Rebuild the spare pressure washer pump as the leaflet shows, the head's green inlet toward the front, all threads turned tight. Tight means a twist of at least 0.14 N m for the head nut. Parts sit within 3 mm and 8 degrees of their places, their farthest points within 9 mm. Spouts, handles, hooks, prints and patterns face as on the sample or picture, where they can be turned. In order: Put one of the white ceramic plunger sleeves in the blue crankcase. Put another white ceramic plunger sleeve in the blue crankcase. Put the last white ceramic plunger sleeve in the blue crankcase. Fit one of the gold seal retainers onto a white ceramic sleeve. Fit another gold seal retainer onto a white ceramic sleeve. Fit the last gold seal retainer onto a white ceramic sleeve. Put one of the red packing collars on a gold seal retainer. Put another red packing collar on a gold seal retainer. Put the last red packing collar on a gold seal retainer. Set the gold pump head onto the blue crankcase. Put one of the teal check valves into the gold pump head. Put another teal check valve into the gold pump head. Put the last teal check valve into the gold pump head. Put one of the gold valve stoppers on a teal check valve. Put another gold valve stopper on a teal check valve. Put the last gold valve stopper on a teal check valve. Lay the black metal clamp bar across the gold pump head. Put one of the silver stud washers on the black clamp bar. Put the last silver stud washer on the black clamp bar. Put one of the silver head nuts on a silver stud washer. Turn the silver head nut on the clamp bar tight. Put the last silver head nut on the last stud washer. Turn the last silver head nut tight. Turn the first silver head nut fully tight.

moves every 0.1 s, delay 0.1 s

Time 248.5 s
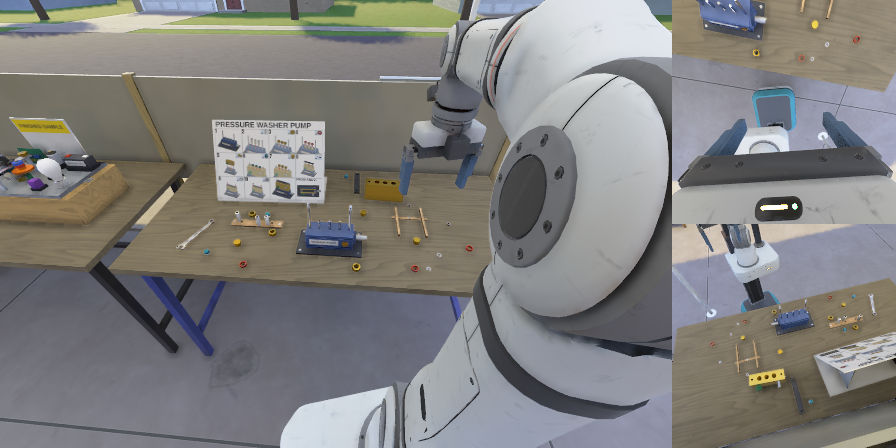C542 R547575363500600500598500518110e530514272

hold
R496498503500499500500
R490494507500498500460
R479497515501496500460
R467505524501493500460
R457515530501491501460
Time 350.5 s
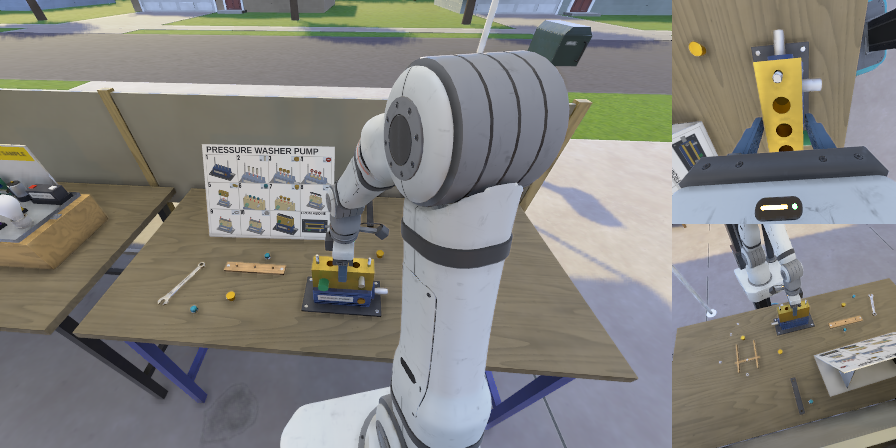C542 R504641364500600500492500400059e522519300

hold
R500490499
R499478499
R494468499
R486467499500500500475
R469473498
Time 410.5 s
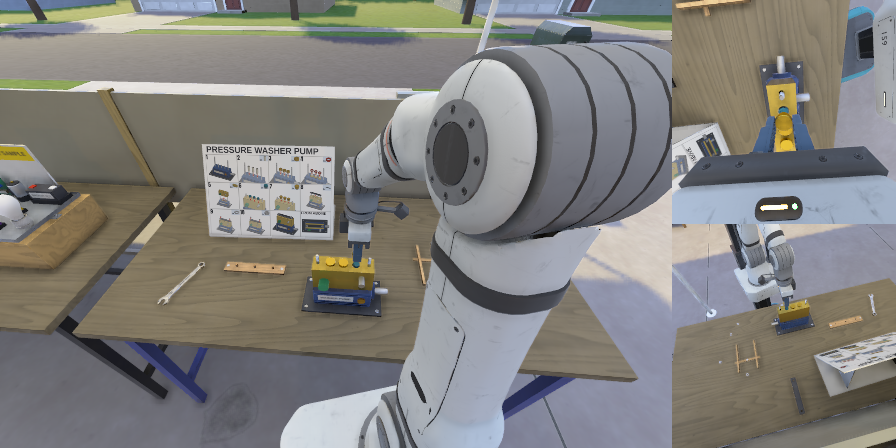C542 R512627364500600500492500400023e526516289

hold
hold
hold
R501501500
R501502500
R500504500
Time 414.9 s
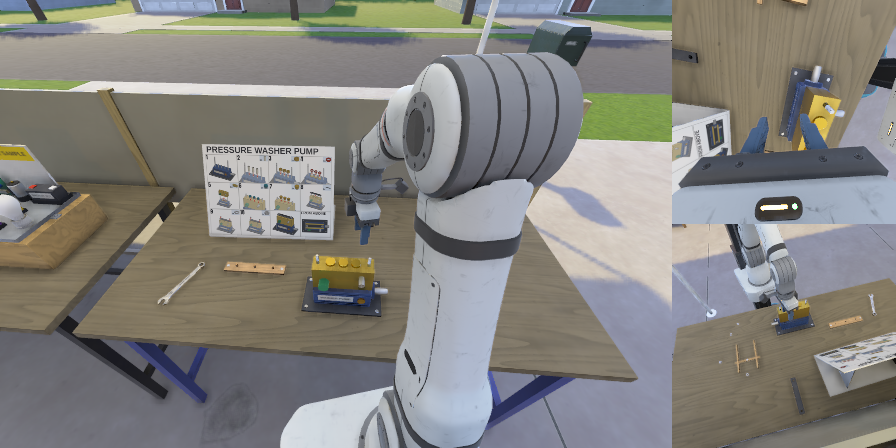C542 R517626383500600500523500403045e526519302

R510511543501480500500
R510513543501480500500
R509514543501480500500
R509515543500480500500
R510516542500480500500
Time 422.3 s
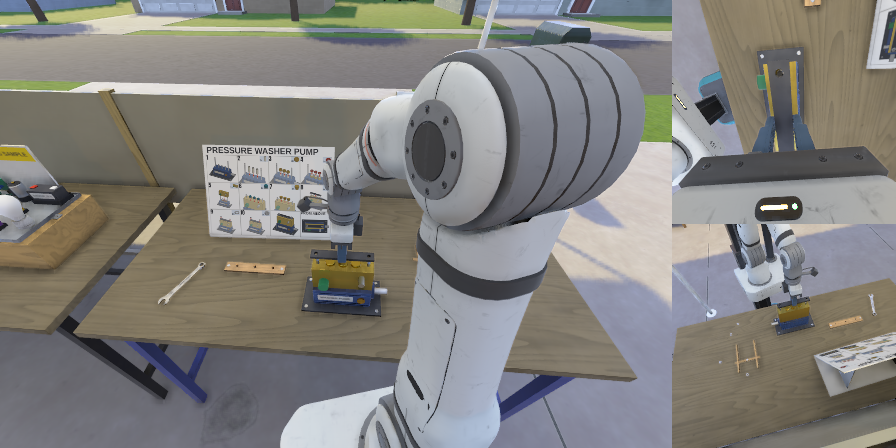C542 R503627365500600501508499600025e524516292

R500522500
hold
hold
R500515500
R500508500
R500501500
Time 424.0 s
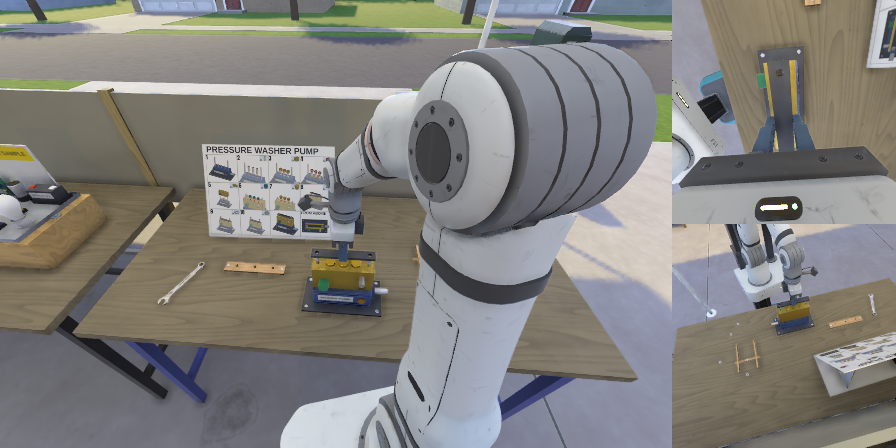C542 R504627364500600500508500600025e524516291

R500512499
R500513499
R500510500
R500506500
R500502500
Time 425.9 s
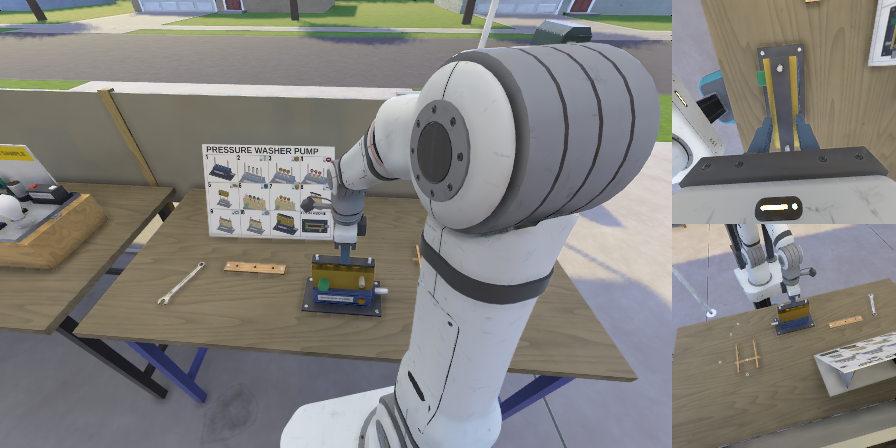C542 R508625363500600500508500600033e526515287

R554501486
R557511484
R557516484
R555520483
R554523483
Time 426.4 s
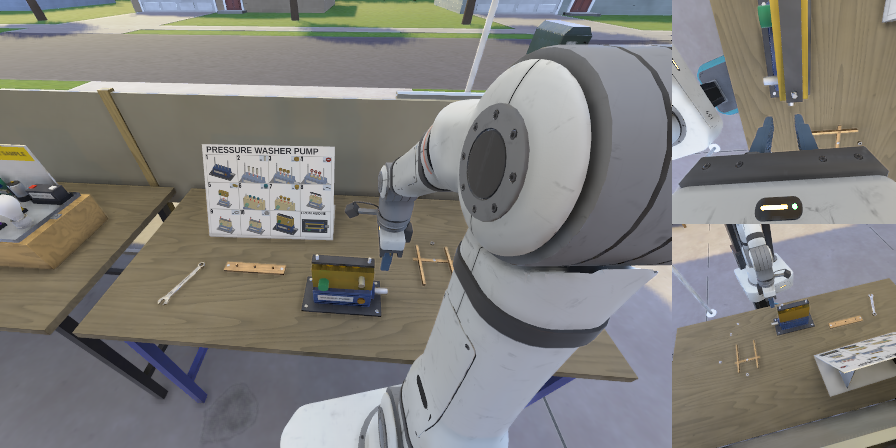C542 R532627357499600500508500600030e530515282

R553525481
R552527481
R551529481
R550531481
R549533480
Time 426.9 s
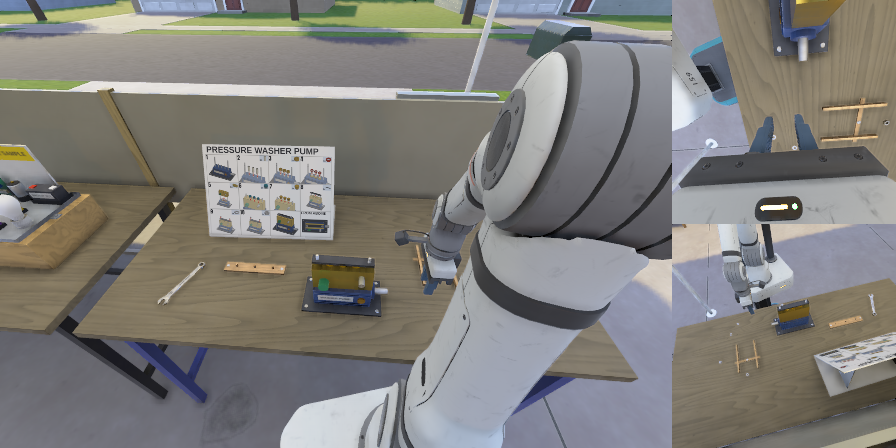C542 R560641347499600500508500600030e537516288

R547535480
R545538480
R541540481
R530540485
R519538491
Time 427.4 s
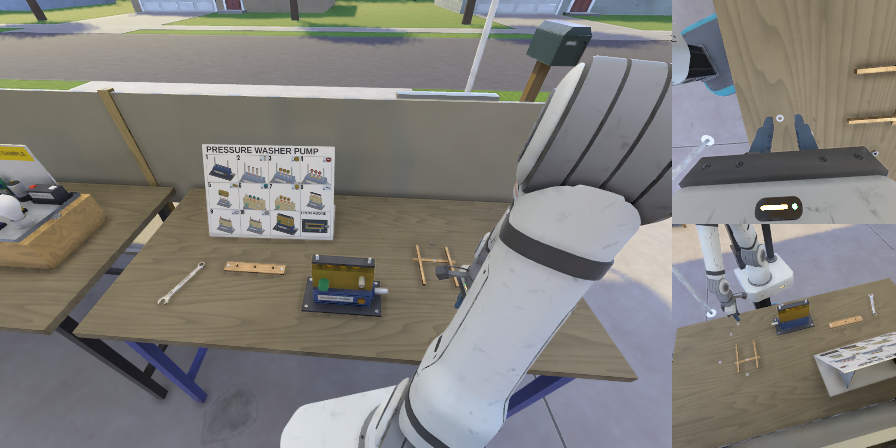C542 R582659337499600500508500600030e554522301

R508531496
R503523499
R500512499
R500505500500501500500
hold
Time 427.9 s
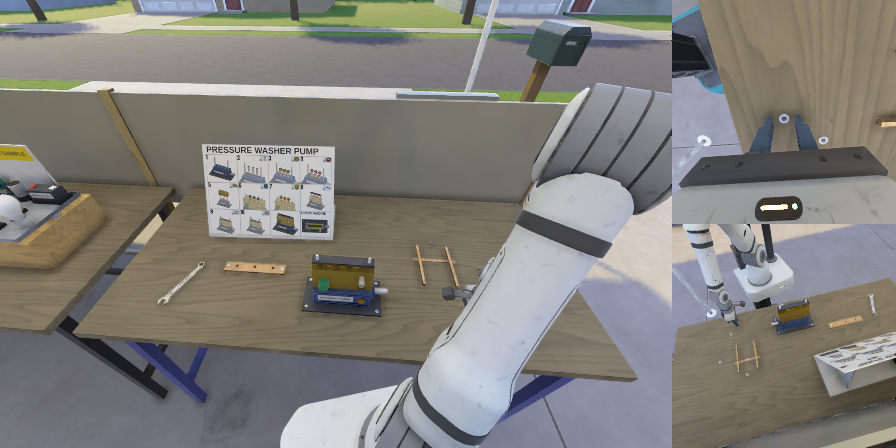C542 R585670336500600500508500600030e561527308

hold
hold
R501504500
R501507500
R501507500
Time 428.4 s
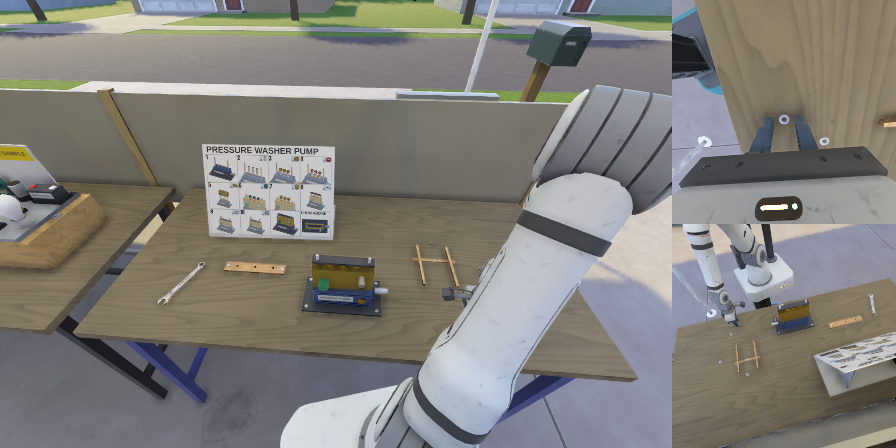C542 R585671336500600500509500600030e562527309

hold
R500501500
R500501500
R500502500500500500480
R500501500
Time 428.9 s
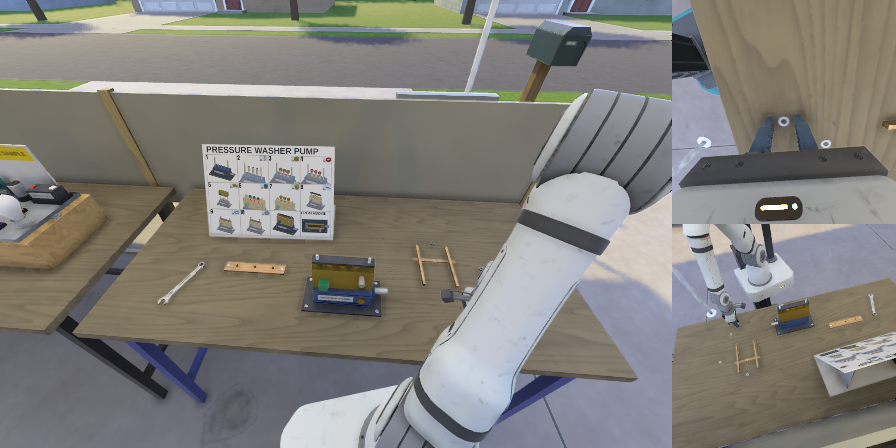C542 R585673336500600500508500600026e563528310

hold
hold
hold
hold
R500501500500500500495
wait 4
R498490501
R494479503
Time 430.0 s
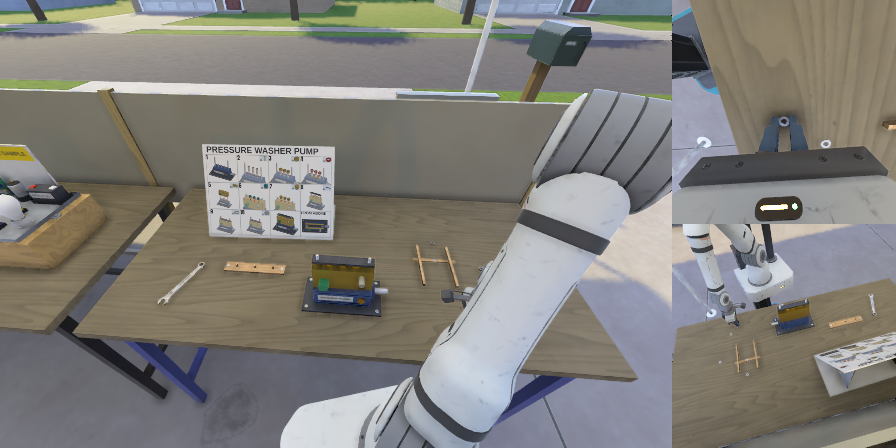C542 R585672336500600500509500600014e562528309

R482466507
R470461512
R460459516
R456460517
R453462517
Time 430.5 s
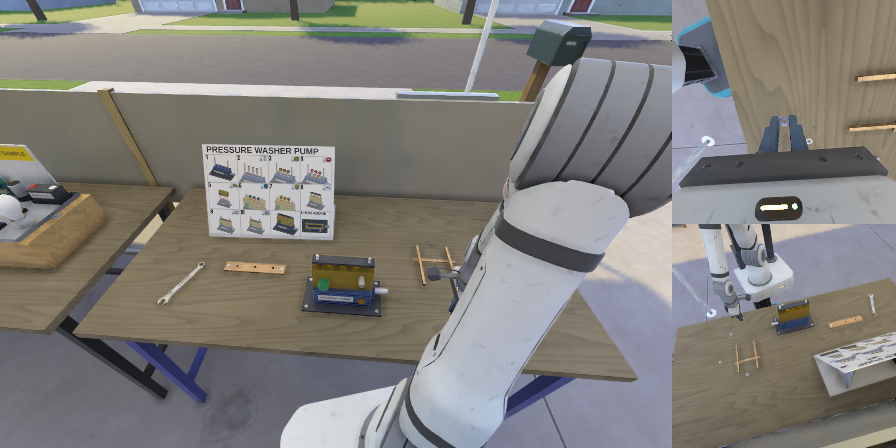C542 R570653342501600500509500600014e544518297

R452464518
R451466518
R450467518
R449468517
R448469517
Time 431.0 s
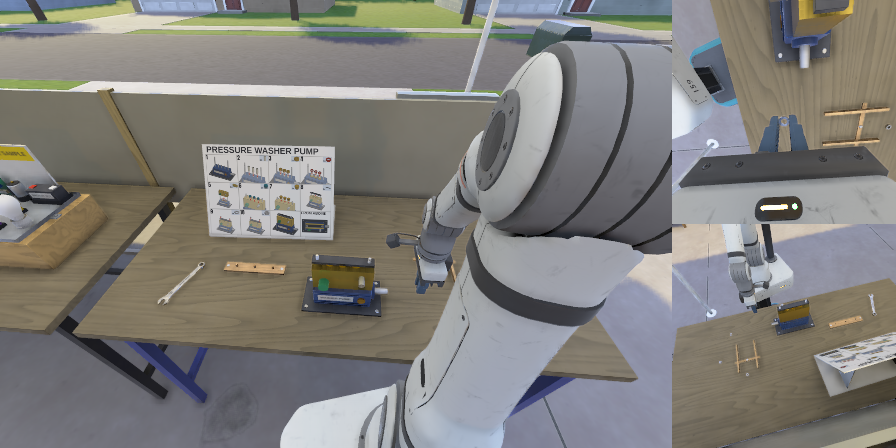C542 R546636350501600500509500600014e532515284

R448470517
R447471516
R445473516
R444475516
R443477516
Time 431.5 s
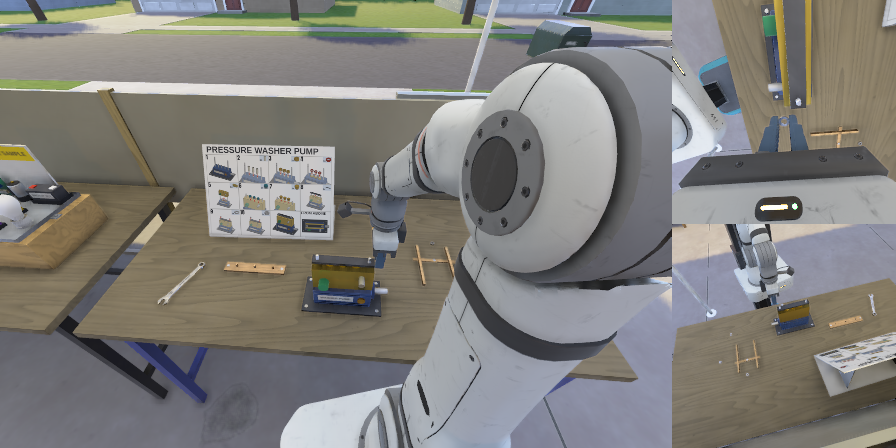C542 R520622358501600500509500600014e529515280

R443480515
R442484514
R442491514
R451503512
R463515508
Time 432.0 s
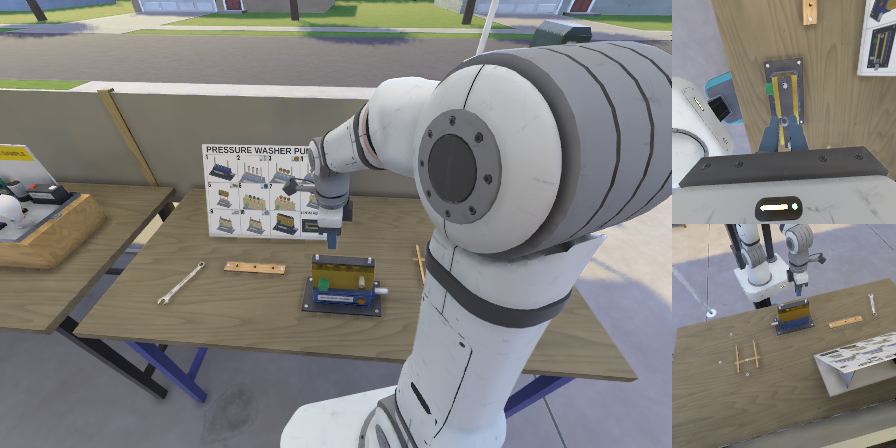C542 R493616365501600500508500600014e523516288

R480520504
R491519502
R498512501
R500505500
hold
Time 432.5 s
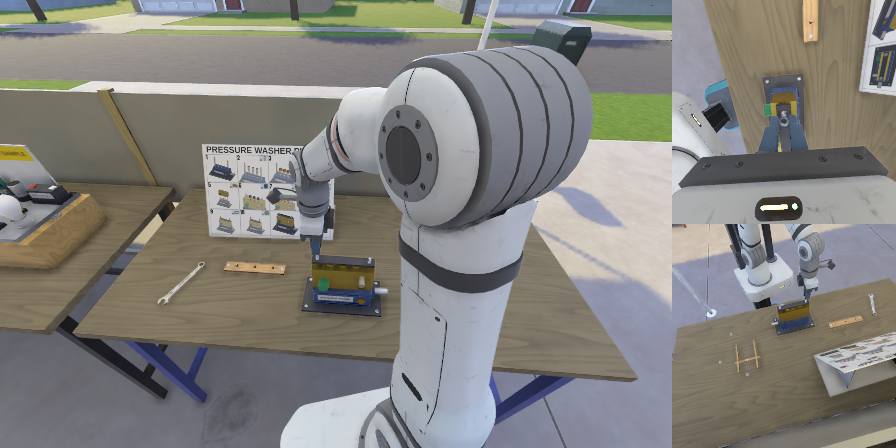C542 R487623366500600500509500600014e520517293

hold
hold
R500507500
R501513500
R501513500
R501509500
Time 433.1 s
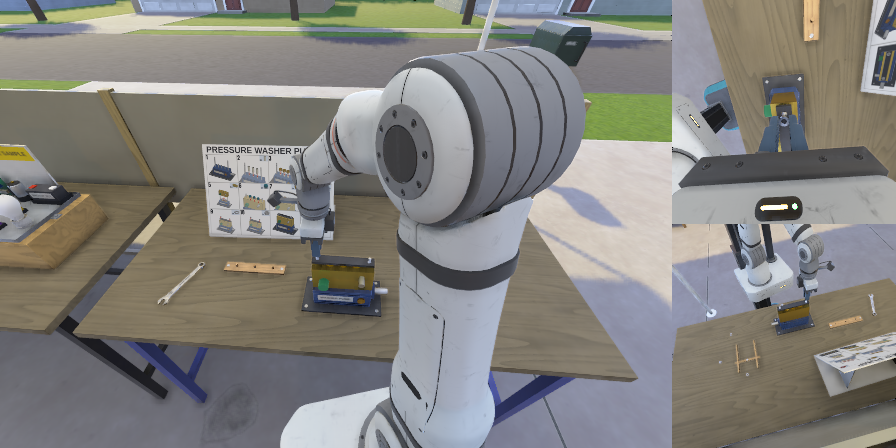C542 R488626366500600500509500600014e519518295

R500507499
R500508499
R500508500
R500508500
R500505500
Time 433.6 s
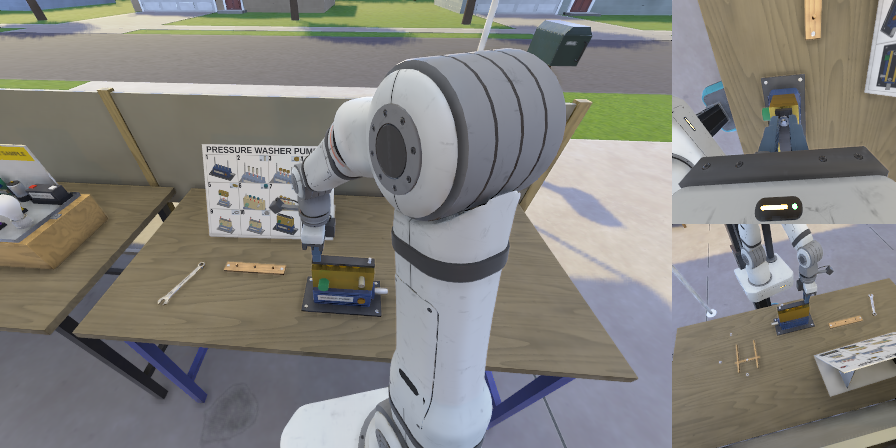C542 R488630366500600500509500600014e518518297

hold
hold
R500500500500500500510
R500500500500500500509
hold
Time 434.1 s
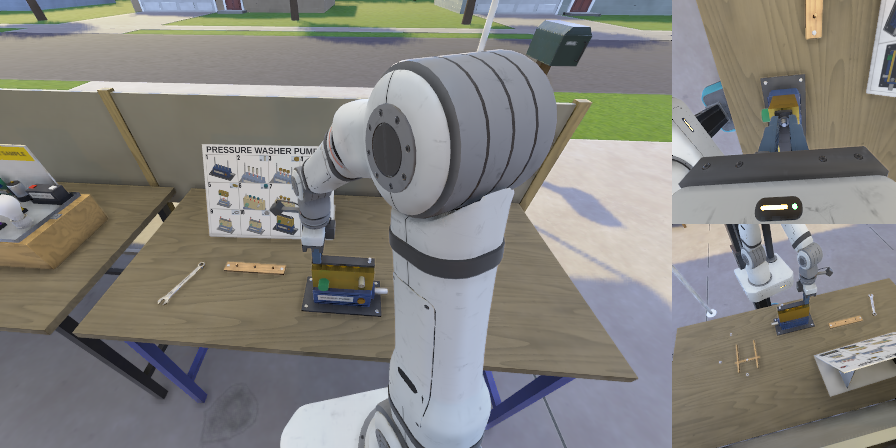C542 R487631366500600500509500600014e518518297

hold
hold
hold
R503491499
R507481499
R522475497
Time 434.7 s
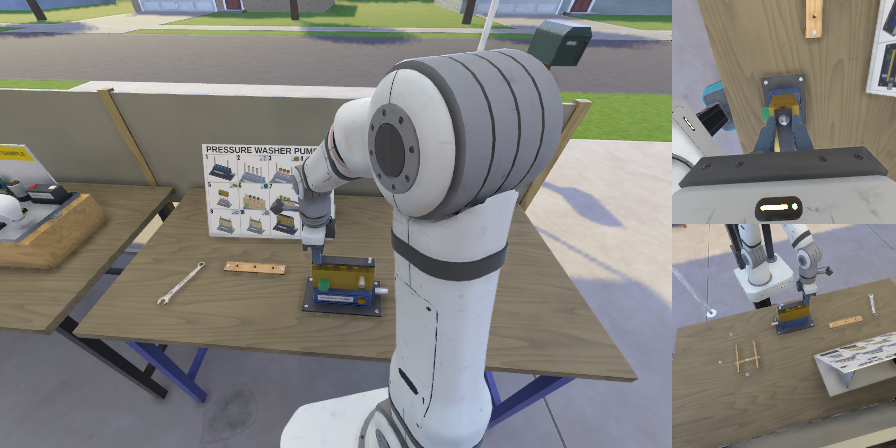C542 R489627365500600500508500600023e520517295

R537478495500500500507
R551487494
R557495493
R559503493
R559506492
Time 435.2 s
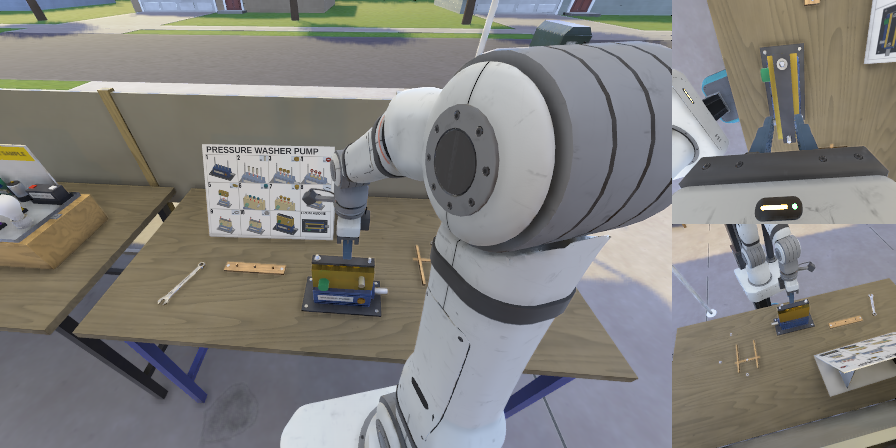C542 R512622362499600500508500600030e527515285

R559510492
R559513492
R559515493
R558517492
R558519493
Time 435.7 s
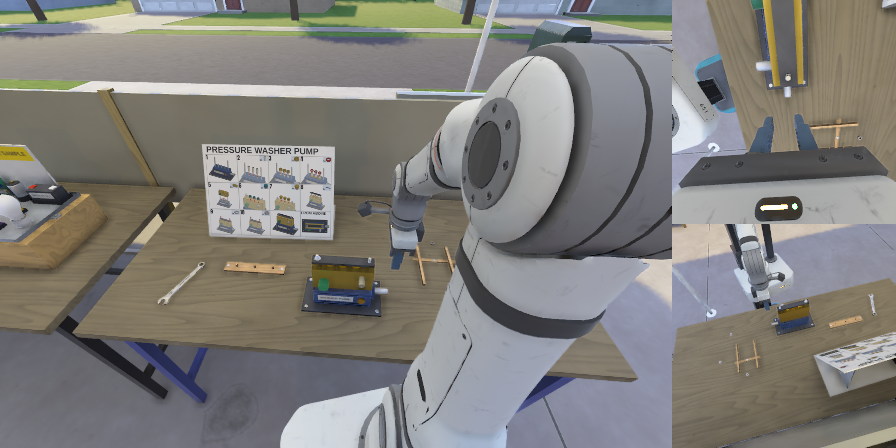C542 R541628358499600500509500600030e531515284

R557520492
R557522493
R556523493
R555526493
R555528493
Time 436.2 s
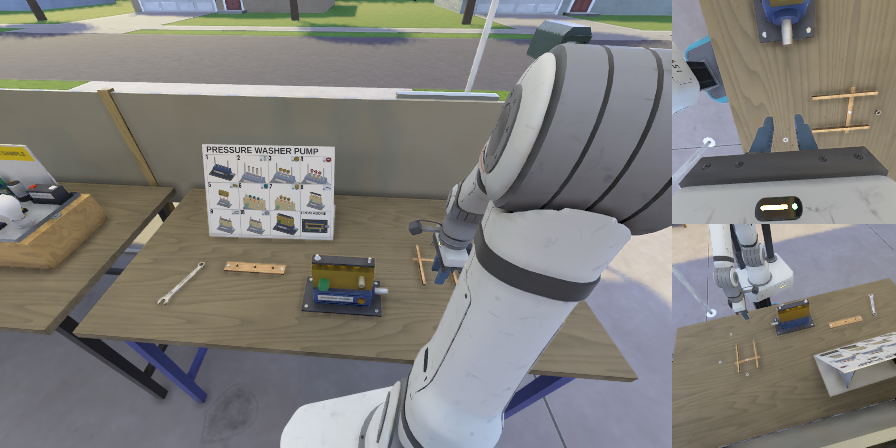C542 R568639354499600500509500600030e540517293

R553530493
R551533494
R548537494
R544541495
R532543496
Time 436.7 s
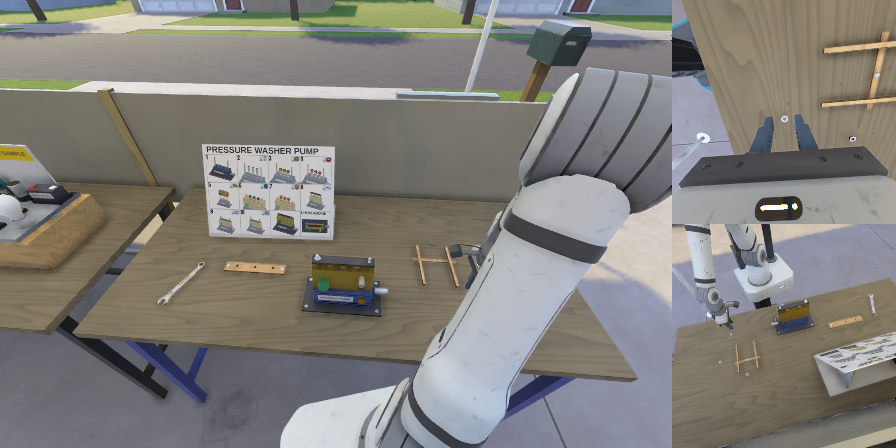C542 R593655351499600500509500600030e557525306

R519543498
R508535499
R503524500
R501512500
hold
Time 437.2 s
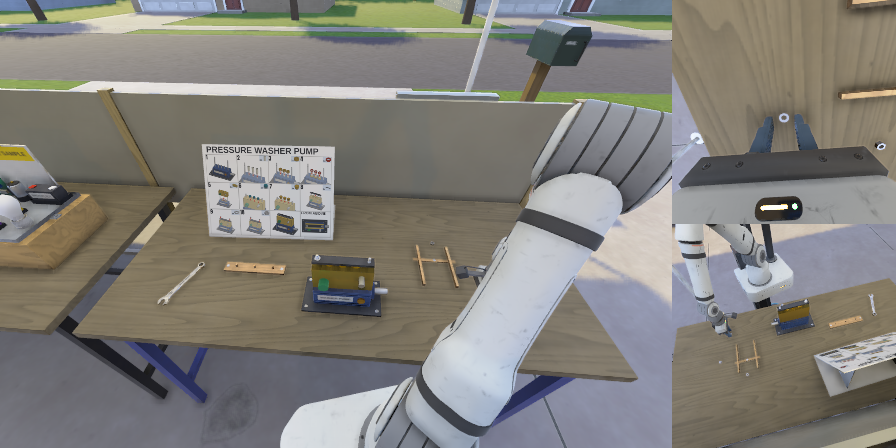C542 R598670351500600500508500600030e567532315

hold
hold
R500504500
R500507500
R500507500
R501504500
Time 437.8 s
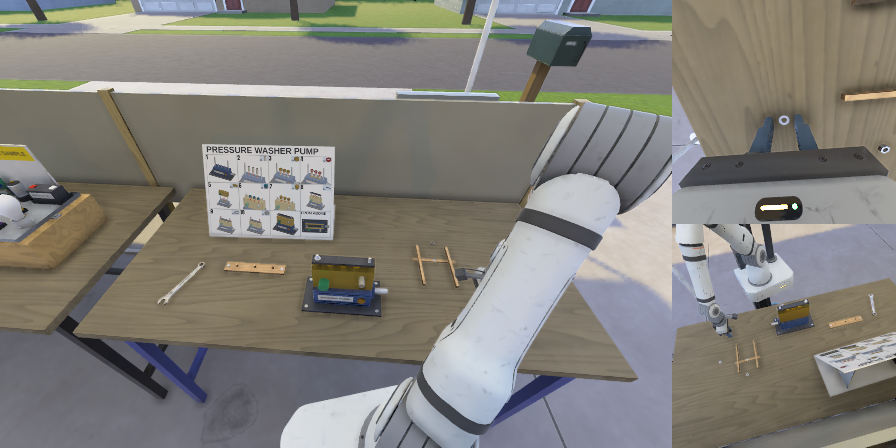C542 R598672350500600500508500600030e568533316

hold
R500502500
R500502500500499500480
hold
R500502500500500500500
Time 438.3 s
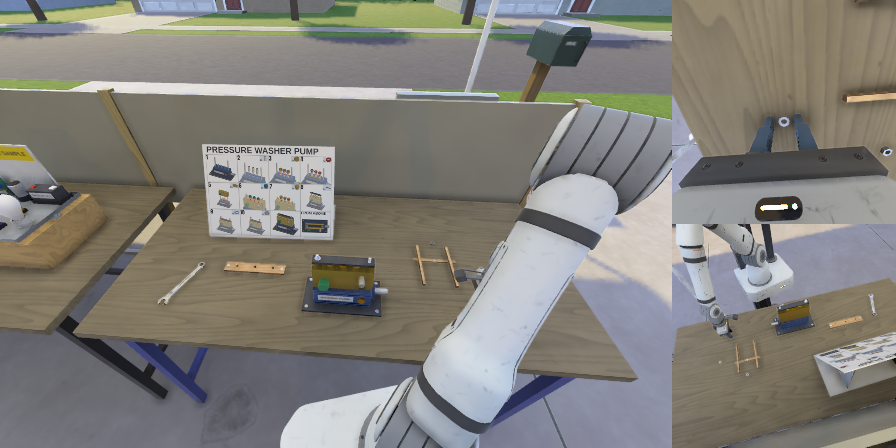C542 R598673351500600500508500600020e568534316

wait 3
R500502500500500500494
hold
hold
R500502500500500500504
hold
hold
R498491500
R494479501
R483465503
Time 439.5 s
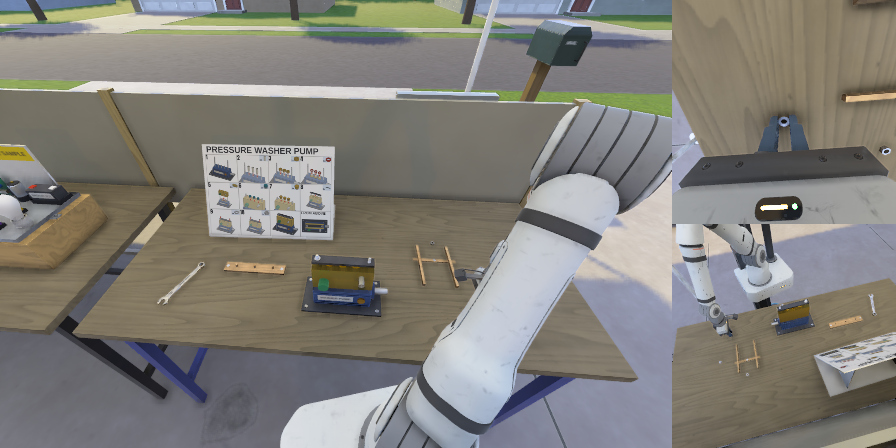C542 R597669351500600500508500600015e566531314

R470458505
R461456507
R456457507
R453460507
R452461508
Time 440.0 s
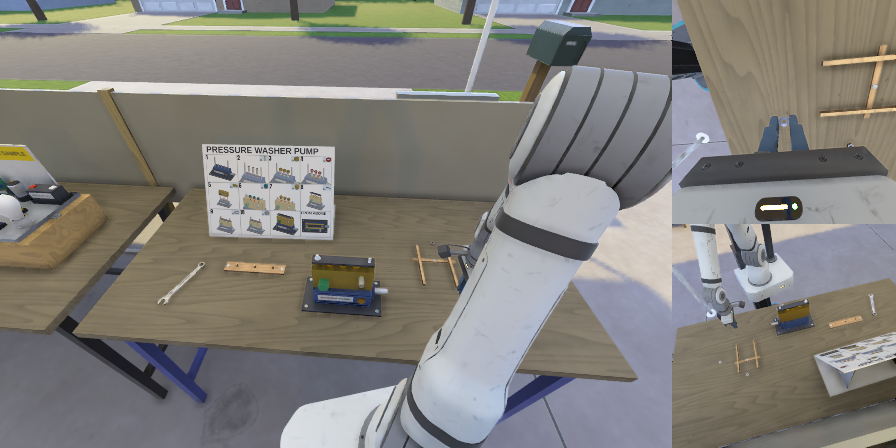C542 R579648354501600500508500600015e547520301

R450463508
R450464508
R448466508
R448467509
R447469509
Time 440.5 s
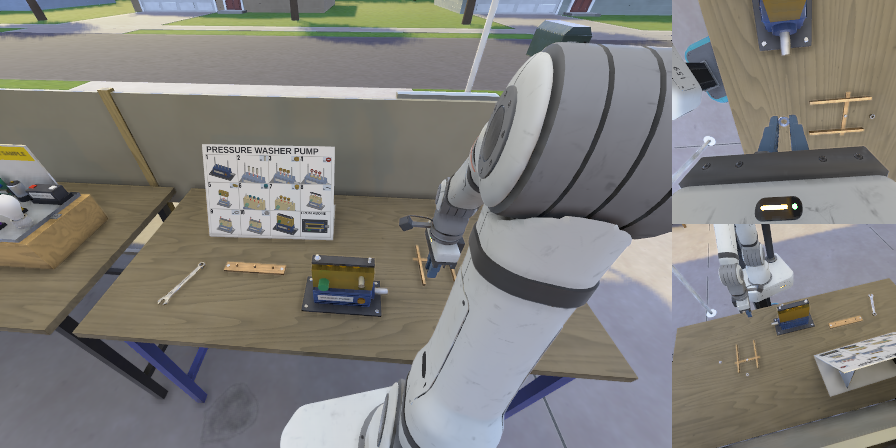C542 R556633357501600500508500600015e536516290

R446470509
R444473509
R445477510
R451487508
R460497507
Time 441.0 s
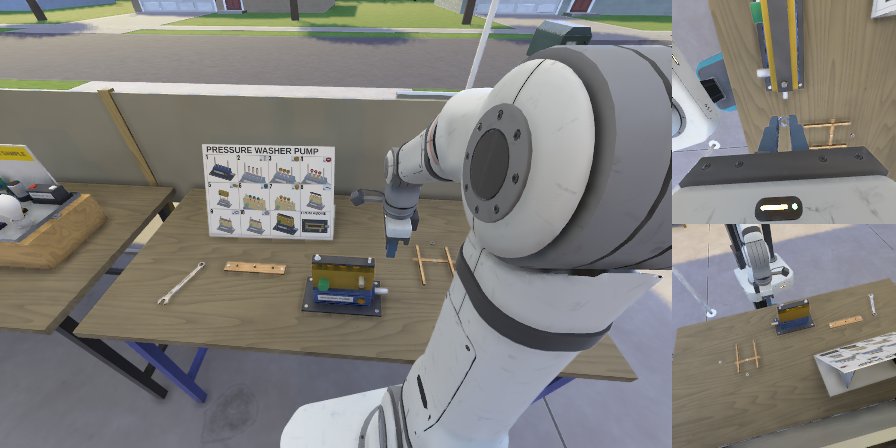C542 R527619362501600500508500600015e529515281

R476508504
R489514503
R498511501
hold
hold
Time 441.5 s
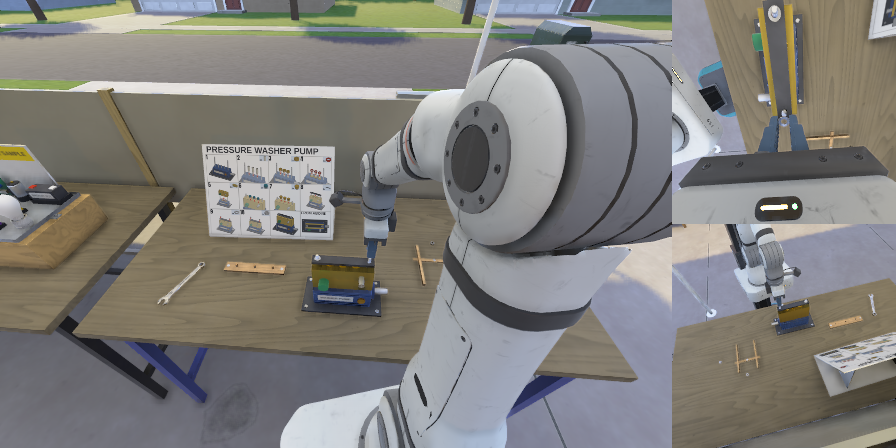C542 R521623363500600500508500600015e528515285

hold
hold
R499508500
R499515500
R499515500
R500510500
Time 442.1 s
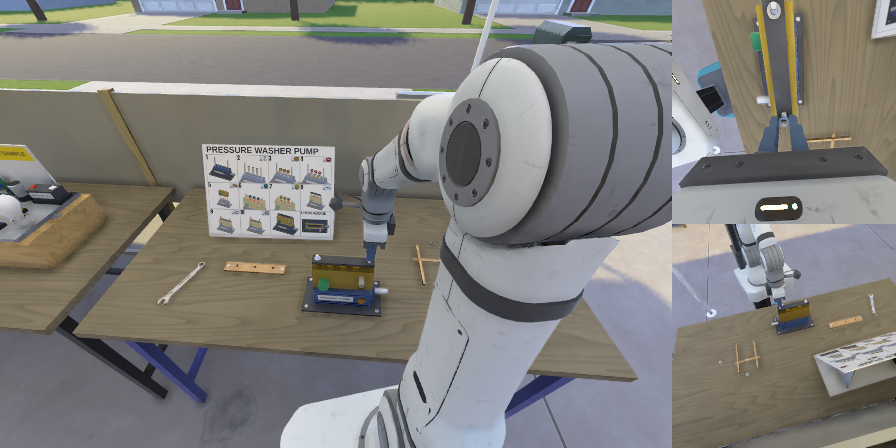C542 R521627363500600500508500600014e528515287

R500507500
R500508500
R500508500
R500507499
R500505500
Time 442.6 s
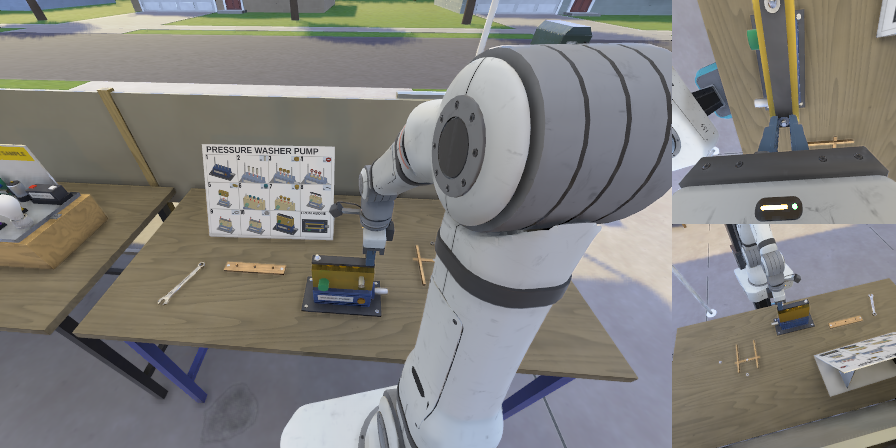C542 R521630363500600500508500600015e528516289

R500502500
hold
hold
R500500500500500500510
R500500500500500500508
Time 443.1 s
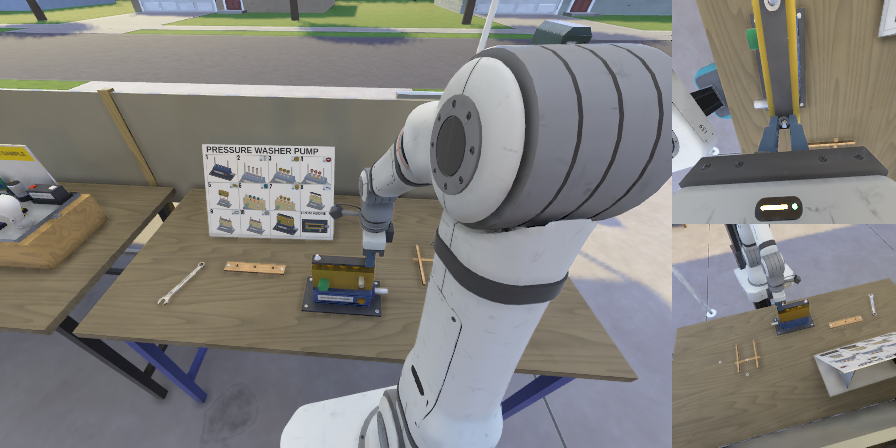C542 R521631363500600500508500600017e528516290

hold
hold
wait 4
R500490500
R498480500
R488474501
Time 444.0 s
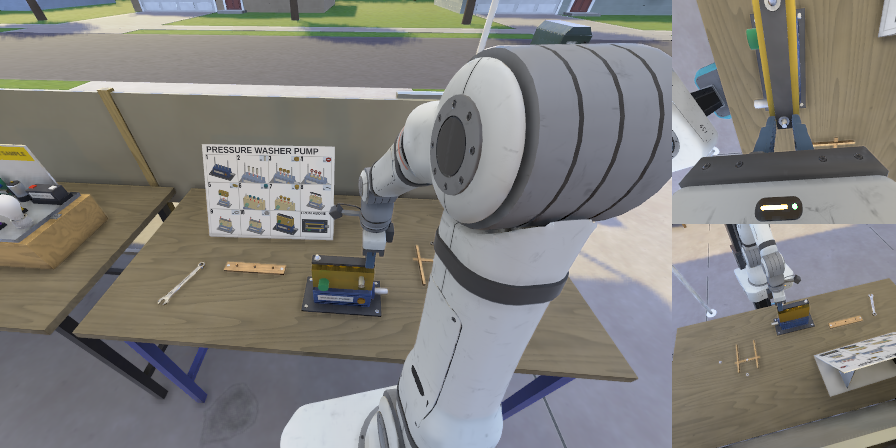C542 R521629363500600500508500600023e528516287

R476476502500500500489
R460485504
R450497504
R452511503
R462520503
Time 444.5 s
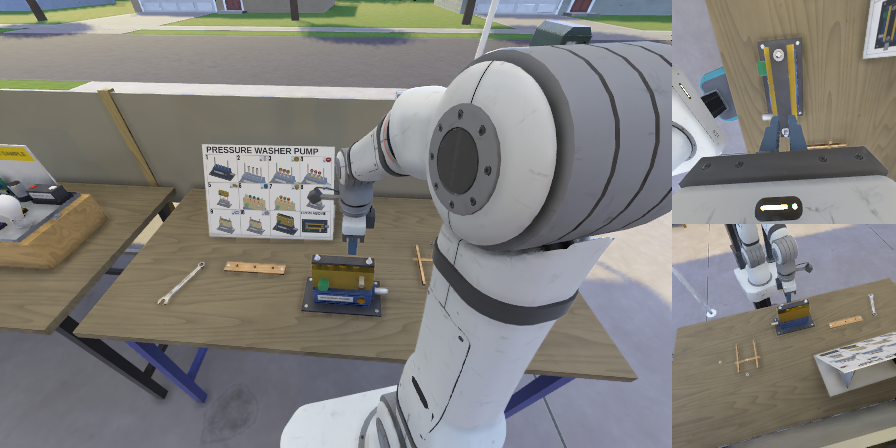C542 R507621364500600500508500600012e526515287

R479522501
R491519501
R498511500
hold
hold
